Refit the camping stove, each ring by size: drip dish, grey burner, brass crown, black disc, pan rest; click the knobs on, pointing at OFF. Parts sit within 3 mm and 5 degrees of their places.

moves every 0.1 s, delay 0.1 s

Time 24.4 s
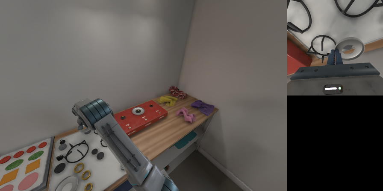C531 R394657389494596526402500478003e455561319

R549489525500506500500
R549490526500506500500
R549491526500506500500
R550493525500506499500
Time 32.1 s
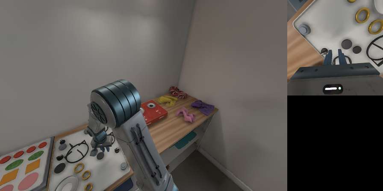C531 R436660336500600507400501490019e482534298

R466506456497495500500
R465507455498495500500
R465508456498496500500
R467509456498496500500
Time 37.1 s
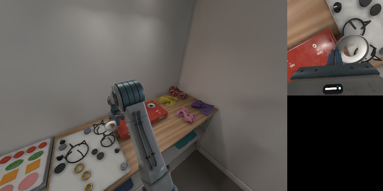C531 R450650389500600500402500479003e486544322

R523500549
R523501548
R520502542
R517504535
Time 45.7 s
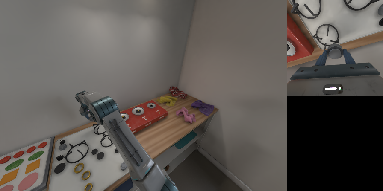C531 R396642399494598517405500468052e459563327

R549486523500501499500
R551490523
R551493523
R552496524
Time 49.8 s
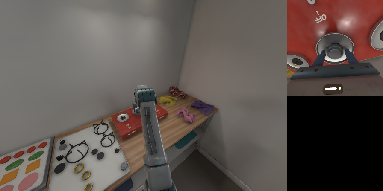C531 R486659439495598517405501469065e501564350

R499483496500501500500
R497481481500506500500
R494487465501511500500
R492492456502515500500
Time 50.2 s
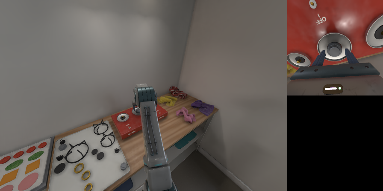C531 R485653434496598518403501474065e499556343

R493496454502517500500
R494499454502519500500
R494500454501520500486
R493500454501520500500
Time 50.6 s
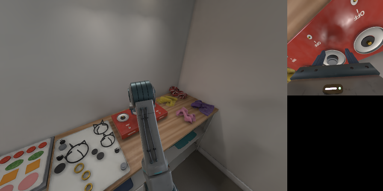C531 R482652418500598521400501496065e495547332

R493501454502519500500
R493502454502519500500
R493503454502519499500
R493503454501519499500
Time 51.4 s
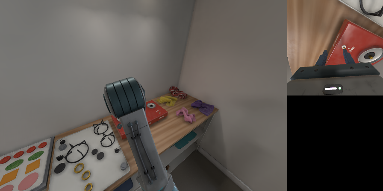C531 R476653379513596524414499550051e485535304

R494505454501520499500
R494506454501520498500
R493506454501519498500e498497480
R493507453501519498500
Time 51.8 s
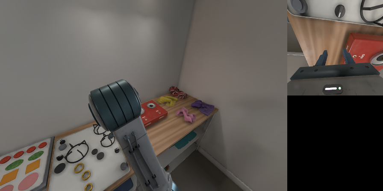C531 R474656359521596521431499573051e483533293

R494508453501520498500
R494509454501520499500
R493511455501519499500
R495513459500517499500
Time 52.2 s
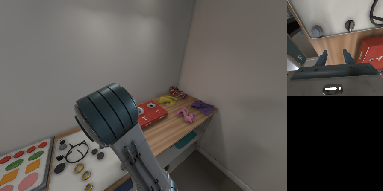C531 R471659339528595515454499589051e481533286

R495514465500514498500
R496513475500509499500
R497510484
R499506492
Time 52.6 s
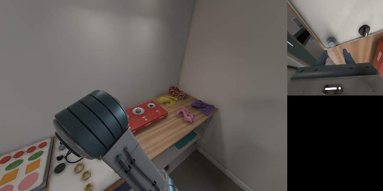C531 R469664325533594510473499596051e476534281

R500502498
hold
hold
hold
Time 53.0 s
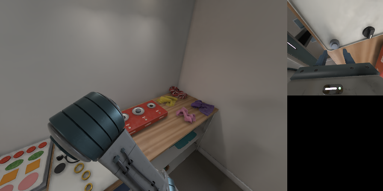C531 R469666323533594510474499596051e475535281

R499508500
R499517500
R499520500
R500516500
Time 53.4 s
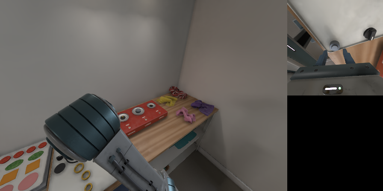C531 R468669323533594510474499596051e471537282

R501511500
R501507500
R500504500
hold
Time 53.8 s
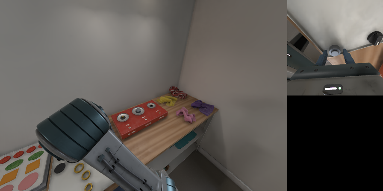C531 R468675323533594510474499596051e465540283

hold
R500500500499501500470
hold
R500500500500500500500
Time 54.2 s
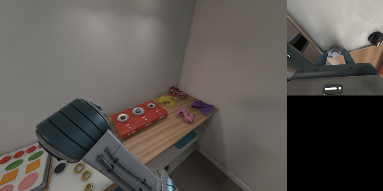C531 R468675323533594509474500597037e465540284

hold
hold
hold
R501492502
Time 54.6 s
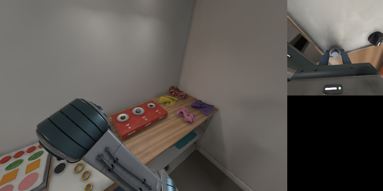C531 R468675323533594509474500597037e465540284

R502484506
R507480519500497500500
R513481534500494500500
R517483546500492500500
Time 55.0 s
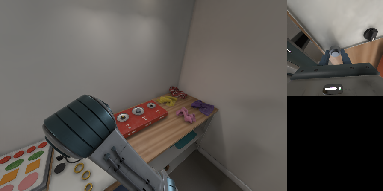C531 R469670326532594510472500596037e470537284

R519485550500490500500
R519486551500489500500
R520487551501489499500
R520488552501489499500
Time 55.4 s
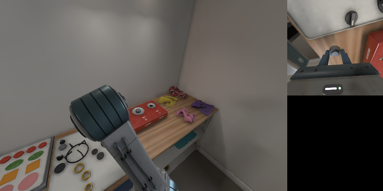C531 R477663346531594513460500592037e477535291

R519489552500489500500
R519489552500489500500
R520489552501489500500
R519490552501488500500
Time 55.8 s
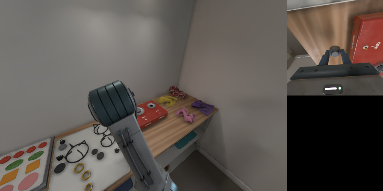C531 R485658368529594518446500584037e480536301

R519490552500488500500
R519491552500489500500
R519491552501489500500
R519492551501489500500
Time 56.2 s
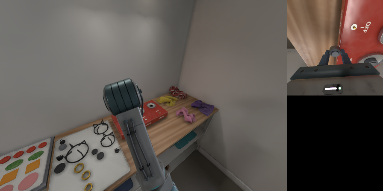C531 R495654393525594523431501572037e485540315

R519492552500489500500
R519492552500488500500
R519493552501488500500
R519494552501489500500
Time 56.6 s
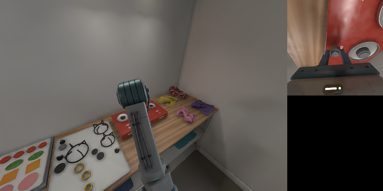C531 R502651412522594526421501562037e490544325

R519494552500489500500
R519495552500489500500
R520496552501488500500
R519499552501488501500
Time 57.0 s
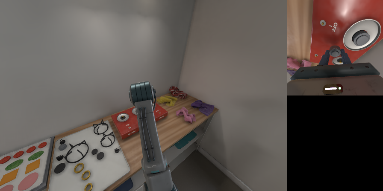C531 R510648434517594530412501548037e498552338

R519501551501489501500
R517503545501491500500
R513505537501494500500
R509507526500497500500
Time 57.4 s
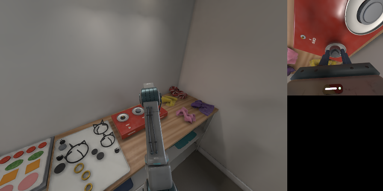C531 R518649455512594532406500534037e507566352

R506507516500498500500
R502504507
R500501502
R499500500
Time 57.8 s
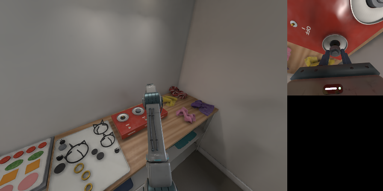C531 R521651462511594533405500530037e510575358

hold
R500500500
R500504500
R500509500
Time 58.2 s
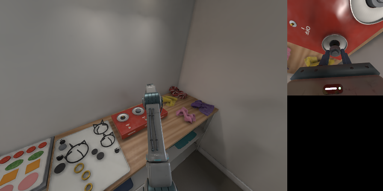C531 R521651463511594533405500530037e510575358

R500510500
R500508500
R500507500
R500507500
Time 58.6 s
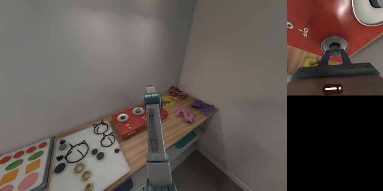C531 R521655463511594533405500531037e510576359

R499507499
R499505499
hold
R499501499500500500500
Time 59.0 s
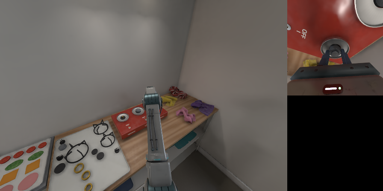C531 R521658463511594533405500531037e510577359

hold
hold
R500500499500500500513
hold
hold
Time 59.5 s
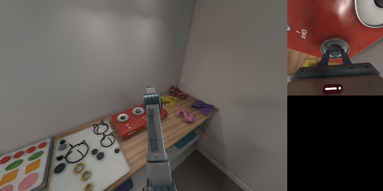C531 R521658463511594533405500531042e510577359

hold
R500500500
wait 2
R500491500
R497482498
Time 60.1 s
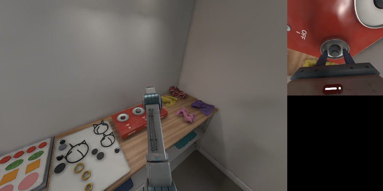C531 R521658463511594533405500531050e510577359

R485476491500499500500
R470478481499497500500
R459484474499495500500
R453490471499493500500
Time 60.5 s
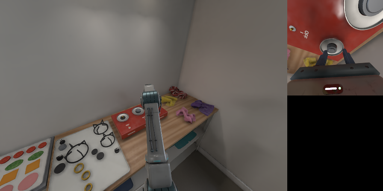C531 R515650459510594533404500529050e507570355

R451495470499492500500
R450497469499492500500
R451499469499492500500
R451500469499492500509e486484482
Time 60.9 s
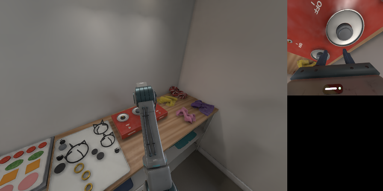C531 R495647446507594533402501518050e499559346

R451501469499492501500
R451502469499492501500
R450503469499492500500
R450503469499492500500
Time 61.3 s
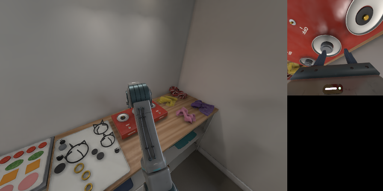C531 R474647433502594533400500506059e492553338

R451503469499492500500
R452504469499492500500
R451504470499491500500
R451504470499491500500
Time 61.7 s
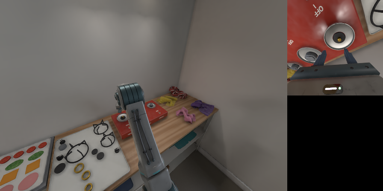C531 R453649420499595532400501495059e484550331

R451505469499492500500
R451506468499492500500
R451506469499492500500
R451505470499492500500
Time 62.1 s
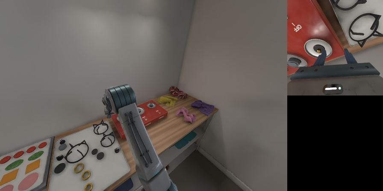C531 R432651407495595530402501482059e476550326

R451506470499492500500
R451507469499492500500
R451506469499492500500
R452506469499492500500
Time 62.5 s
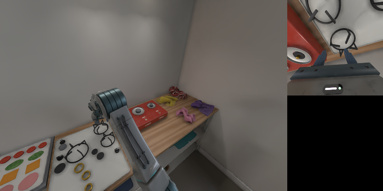C531 R411654395492596528404501471059e467553322

R452507469499491500500
R452508469499491500500
R452508469499492500500
R451508469500492500500
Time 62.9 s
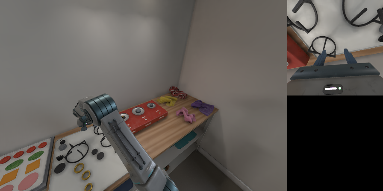C531 R391657381489596526409500459059e458558319

R451508470500492500500
R452509470499492500500
R453510470499492500500
R453510470500492500500
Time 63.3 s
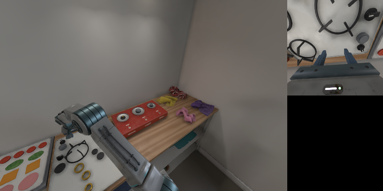C531 R370660369487596524414501449059e447567315

R457510472500494500500
R464510477500496500500
R475508485500497500500
R485506490
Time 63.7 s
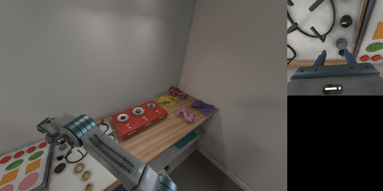C531 R352665357485596522419501441059e437578311

R493503495
hold
hold
hold
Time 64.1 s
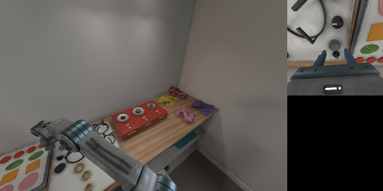C531 R348666354485596522420501440059e434583310

hold
hold
R501500501
hold
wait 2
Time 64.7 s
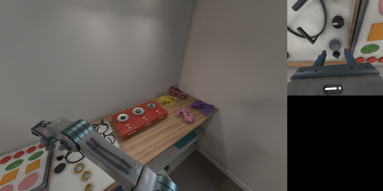C531 R348666355485596522420501440059e434582310

R500508500
R500517500
R500520500
R500516500
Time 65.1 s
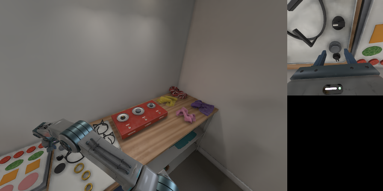C531 R348671355485596522420501440059e434584311

R500511500
R500508500
hold
hold
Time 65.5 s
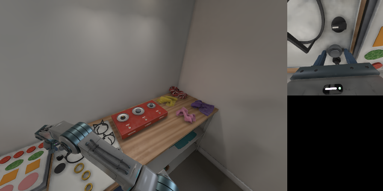C531 R348675355485596522420501440059e433587311

R500499500499500501470
R500500500
R501500500500500500500
hold
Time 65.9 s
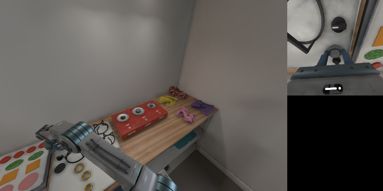C531 R348675355484596521420500440044e433586311

R500500500
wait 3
R500491500
R502482501
R510470506
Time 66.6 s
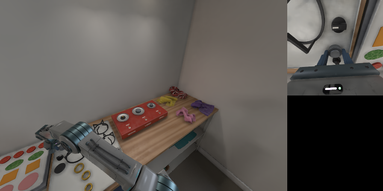C531 R348674354484596521420500440044e433586311

R521466512
R532466519
R539471523e530465513
R543477527
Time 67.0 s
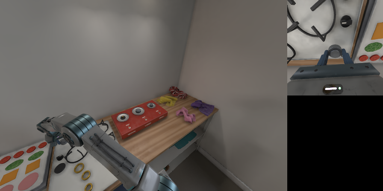C531 R356661359484596521420500440044e440574312

R546481528
R546484527
R547486527
R547488529
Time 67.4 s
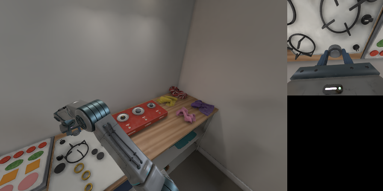C531 R374653370484596521420500440044e454561318

R547489529
R547491529
R548493528
R548494529
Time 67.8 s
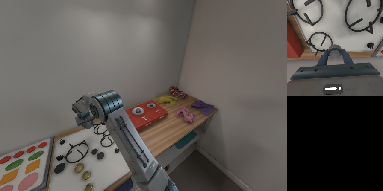C531 R394648382484596521420500440044e466553322

R548495529
R548496529500501499500
R548497529
R548499529
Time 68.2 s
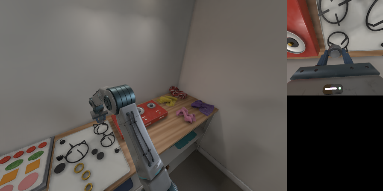C531 R415646395485596521420500441044e478549325

R547501530
R547502529
R546505528
R541508524
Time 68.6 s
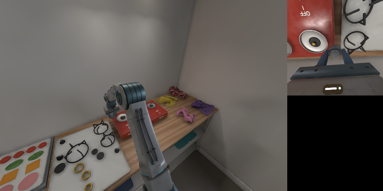C531 R435646407485597522419501441044e488548330

R534510521
R524510514
R514509509
R506505504
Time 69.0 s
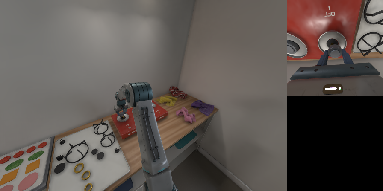C531 R449650416485597521419501441044e494550335

hold
hold
R500500499
R500501499
R500505499
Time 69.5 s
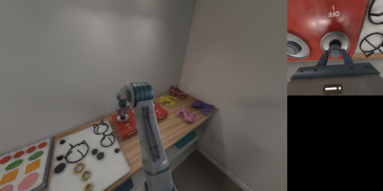C531 R451652417485597522419501441044e495551336

R499509499500500501500
R499510500
R500508500
R500506500
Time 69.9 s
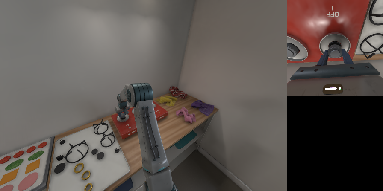C531 R451655416485596522419500441044e495552337

R500506500
R501506500
R501506500
hold
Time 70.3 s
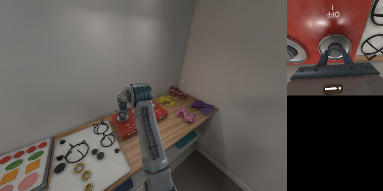C531 R451657416484596522419500441044e494553338

hold
R500501499499500500513
hold
hold
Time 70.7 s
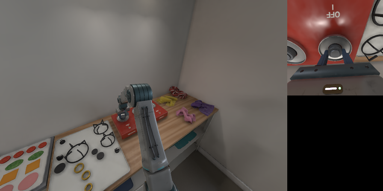C531 R451658416484596521419500441055e494553339

hold
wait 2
R500491500
R499483498
R493476488500500499500
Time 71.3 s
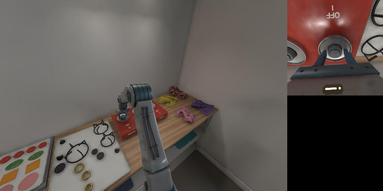C531 R451657416484597521419500441057e495553338

R486476475499500498500
R479482463498500498500
R476491455497500498510
R474498452497500498500
